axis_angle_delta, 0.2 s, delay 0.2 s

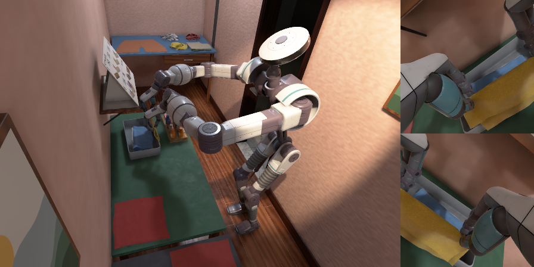R 744 -388 174, 0 1 -100, 99 14 1, 0, tips 22 40 153, 29 59 154, 7 57 153. L 735 -204 171, 1 1 -100, -100 3 -1, 0, tips 23 -46 152, 33 -64 155, 6 -66 154. Base. Camera 861 1038 1110, -27 -74 -62, -96 29 7

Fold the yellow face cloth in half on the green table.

right position: 3.8 -0.2 -4.9; rotation: -0.43 -0.85 -0.30 0.3; thumb: 0.3 2.6 -0.9; index: 0.0 -1.8 -0.8; middle: 0.0 -0.6 -0.3
left position: 3.8 -0.2 -5.0; rotation: -0.68 -0.73 -0.08 0.5; thumb: 0.2 -2.7 -1.1; index: -0.4 1.9 -0.9; middle: 0.0 0.9 -0.5
base: 0.0 0.0 0.0
